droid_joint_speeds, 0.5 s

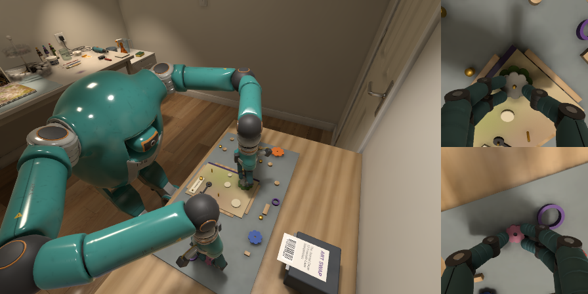R joints 101 67 -70 97 91 -87 -112, 543 -217 27, 1 0 -100, -97 25 -1, 15, tips 0 -16 145, 12 16 146, -12 16 146. L joints 110 47 -73 92 -89 90 18, 527 66 43, 0 0 -100, 62 -78 0, 20, tips 0 19 146, 12 -19 147, -12 -17 146. Torso joints 387. Base. Camera 690 -394 641, -36 64 -67, 88 47 -3

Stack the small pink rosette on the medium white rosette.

[0.00, 0.00, 0.00, 0.00, 0.00, 0.00, 0.00, 0.94, 0.000, 0.010, -0.002, 0.000, 0.004, -0.003, 0.000, 0.006, 0.000, -0.02, 0.00, -0.01, 0.00, -0.02, -0.02, 0.00, 0.82, 0.000, 0.018, 0.004, 0.000, -0.014, 0.004, 0.000, -0.016, 0.004, 0.000, 0.000, 0.000, 0.000]
